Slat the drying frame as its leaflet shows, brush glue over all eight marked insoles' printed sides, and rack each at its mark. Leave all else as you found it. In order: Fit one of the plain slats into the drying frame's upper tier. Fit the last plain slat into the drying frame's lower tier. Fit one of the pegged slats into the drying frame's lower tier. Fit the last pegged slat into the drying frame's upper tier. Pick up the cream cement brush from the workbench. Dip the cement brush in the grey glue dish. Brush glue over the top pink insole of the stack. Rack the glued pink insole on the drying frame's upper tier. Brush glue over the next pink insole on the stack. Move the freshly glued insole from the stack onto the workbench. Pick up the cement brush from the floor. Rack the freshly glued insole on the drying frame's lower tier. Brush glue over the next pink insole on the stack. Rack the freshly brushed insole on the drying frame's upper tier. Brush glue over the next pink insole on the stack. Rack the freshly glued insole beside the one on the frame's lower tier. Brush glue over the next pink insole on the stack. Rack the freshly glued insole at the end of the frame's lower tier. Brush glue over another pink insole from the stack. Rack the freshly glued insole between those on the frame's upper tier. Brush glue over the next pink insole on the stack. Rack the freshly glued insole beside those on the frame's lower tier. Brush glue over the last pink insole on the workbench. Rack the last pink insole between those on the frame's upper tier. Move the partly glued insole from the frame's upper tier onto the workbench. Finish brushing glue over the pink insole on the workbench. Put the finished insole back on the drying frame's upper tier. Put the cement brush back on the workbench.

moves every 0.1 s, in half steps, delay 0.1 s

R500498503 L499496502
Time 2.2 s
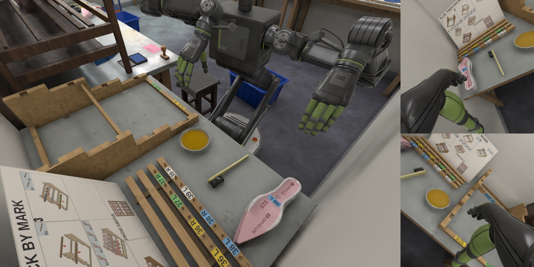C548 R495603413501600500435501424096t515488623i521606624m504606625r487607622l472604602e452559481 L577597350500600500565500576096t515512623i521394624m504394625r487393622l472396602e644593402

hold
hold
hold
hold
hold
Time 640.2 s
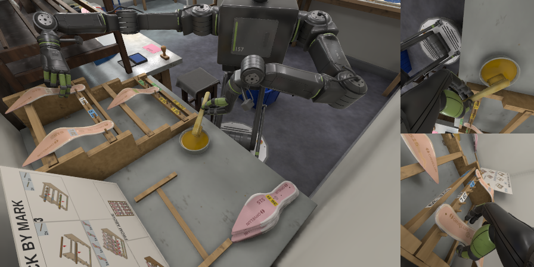C548 R368607406464588469571504429058t513511624i522584626m505584625r490540566l478539559e424575479 L503618384410541512457412481003t512461623i521444627m504442626r488443621l472435610e608590372

R539436492t502504500m502494500 L520478446496478499500
R571448482t501504500i501496500m501495500 L525474432494472498500
R593470478t500504500i500497500m500497500 L526472425493466496500
R605490474t500504500 L526474425493466496500
R609498473t500502500i500497500r500500499 L525476423494466495500
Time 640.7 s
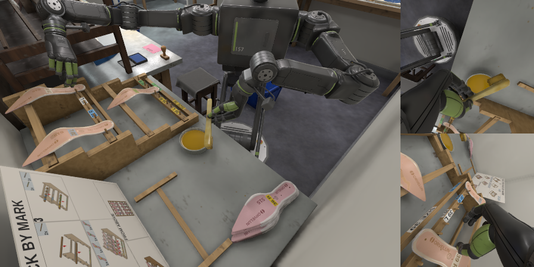C548 R387597401463588470570505429043t515518624i524575626m506575625r490540566l478539559e425574489 L509612364411544486461412474003t512461623i521444627m504442626r488443621l472435610e613584371

R612500473t501510499i500494499m500495499r500500498l500500499 L526480422492466493500
R613500471t500501500i500500499m500499500r499500500l501500500 L526484422491466495500
R611498470i500501500m500501500 L526490422493466496500
R610498471r500500501l500500501 L525494423493466496500
R609500473500498497500m500501500 L525498423493466496500
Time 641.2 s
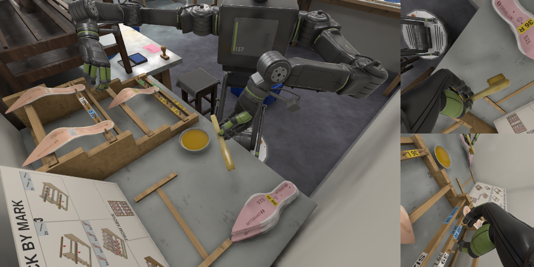C548 R417597393463588470570505429039t515520624i524574625m506574625r490540566l479539559e426573493 L516609341423546456466411468003t512461623i521444627m504442626r488443621l472435610e614579371

R607502471500500494500 L523502422493466496500
R609504470499502492500 L523506422493466496500
R609508470499504486500 L522506426493466496500
R606512470499506480500e495502464 L519506432493468496500e489496498
R604514469498508475500 L516504448495476496500
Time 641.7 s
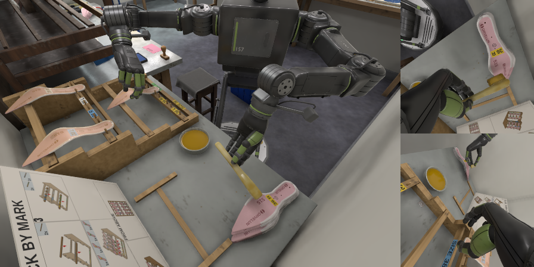C548 R446600384471591471568498427040t515520624i524574626m506574625r490540566l478539560e424575484 L522611319442544431473410465003t512461623i521444627m504442626r488443621l472435610e610577371

R603514468497510473500 L510500467497486497500
R603522470498510472500 L508498485
R604522472498508475500 L504498498498498499500
R606522479498502485500
R607526484497496495500e504512440
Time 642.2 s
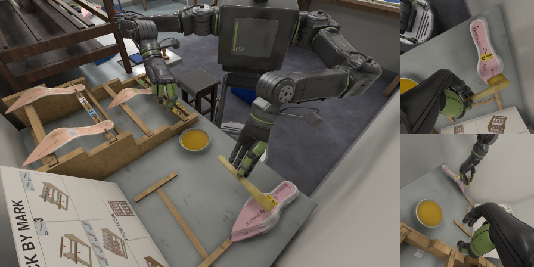C548 R475606376489595470560483422040t515520624i524574626m506574625r490540566l478539560e424578470 L524611314448544427474410464003t512461623i521444627m504442626r488443621l472435610e607577371

R607530493495488506500
R609530500493482518500
R610534505495478524500
R610534508495476527500
R608534510493474529500e547516395
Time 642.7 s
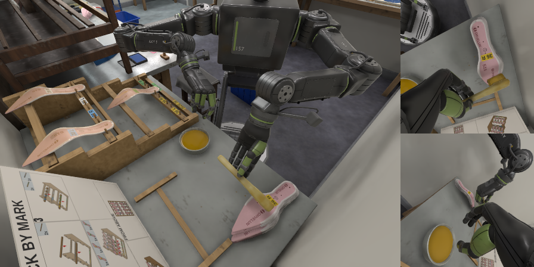C548 R504615375480591463575490434040t515520624i524574626m506574625r490540566l478539560e431583447 L524611314448544427474410464003t512461623i521444627m504442626r488443621l472435610e607576371

R607534508493476529500e557510393
R608532507491476529500
R609532500489476528500
R604530484487478524500
R598524466480482520500
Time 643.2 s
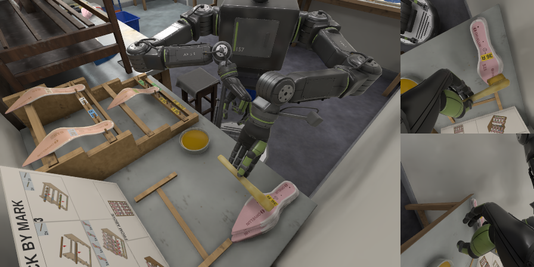C548 R532624374468580449588505453040t515520624i524574626m506574625r490540566l478539560e451587419 L524611314448544427474410464003t512461623i521444627m504442626r488443621l472435610e607577371

R588516444475486513500
R577510430471490506500
R570506420468492504500e563518467
R567506418466492502500e561516473
R565506416467492501500
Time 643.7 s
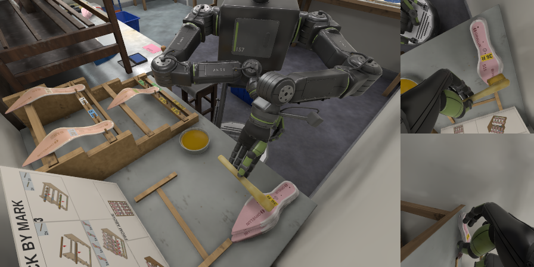C548 R554627354468560427592501461040t515520624i524574626m506574625r490540566l478539560e472593407 L524611314448544427474410464003t512461623i521444627m504442626r488443621l472435610e607577371

R564506415467492501500
R561506415467492501500
R561508415467492501500e566524488
R557510417469492502500e570528492
R549516423472494502500e567548505
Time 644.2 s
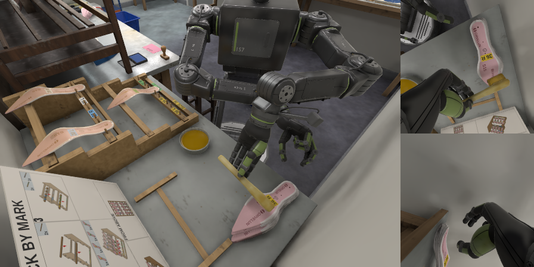C548 R572629330472535411594493468040t515520624i524574626m506574625r490540566l478539560e491599403 L524611314448544427474410464003t512461623i521444627m504442626r488443621l472435610e607577371

R526530440e548550512
R500536463493498499500e522532511
R492522482e505516507
R493508496
hold
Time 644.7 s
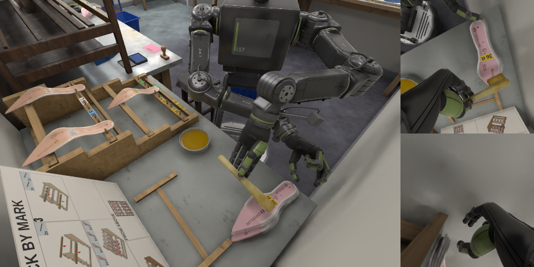C548 R576635321474528408595490470040t515520624i524574626m506574625r490540566l478539560e498607405 L524611314448544427474410464003t512461623i521444627m504442626r488443621l472435610e607577371

hold
hold
hold
R496496502
R494496500 L497498503
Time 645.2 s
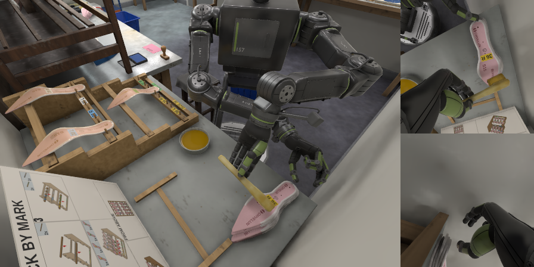C548 R576635321474528408595490470040t515520624i524574626m506574625r490540566l478539560e498607405 L524611314448544427474410464003t512461623i521444627m504442626r488443621l472435610e607577371

hold
R497498503 L497498503
hold
hold
hold
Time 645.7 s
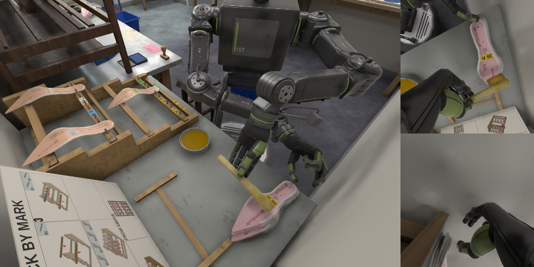C548 R575635321474528408595490470040t515520624i524574626m506574625r490540566l478539560e498607405 L524611314448544427474410464003t512461623i521444627m504442626r488443621l472435610e607577371

R497508503
R497520503
R497524503
R499518502e508520509
R499510502e503514508
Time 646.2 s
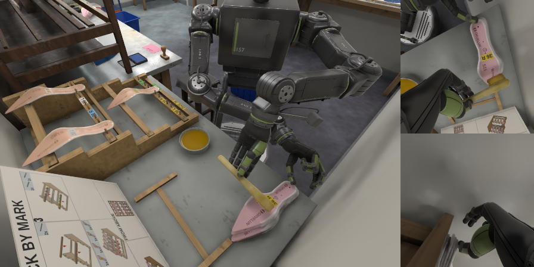C548 R575639321474527407595490470039t513520624i524574626m506574625r490540566l478539560e498611407 L524611314448544427474410464003t512461623i521444627m504442626r488443621l472435610e607577371

Re502506504
R497502500501500498500t504499501
Rt505499501
Rt506499501
Rt507499501 L499498504499500502500
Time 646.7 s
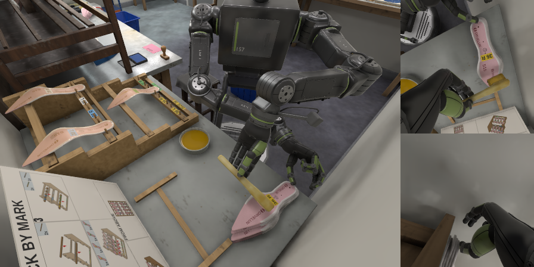C548 R575640321474528408595490470039t511520624i524574626m506574625r490540566l478539560e499611407 L524611314448544427474410464003t512461623i521444627m504442626r488443621l472435610e607577371

Rt508499500 L504502511495500506500
Rt509499500 L508504521488500511500
L516508533481500518500
Rt509498500 L522514545477502523500
Rt510498501 L523516549475504526500
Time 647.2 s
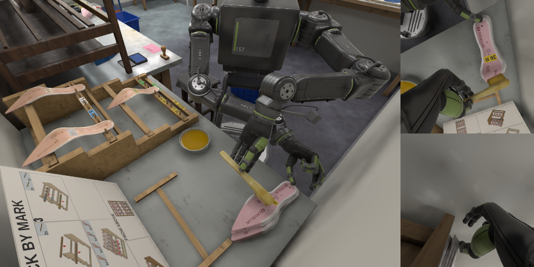C548 R575639321474528407595490470040t512520624i524574626m506574625r490540566l478539560e499611407 L527613321442527423486404476003t512461623i521444627m504442626r488443620l472435610e620582372

L519518546476504524500
Rt511499501 L512530532484502515500
L505542518491500508500
L498544509
Rt511499500 L499534502
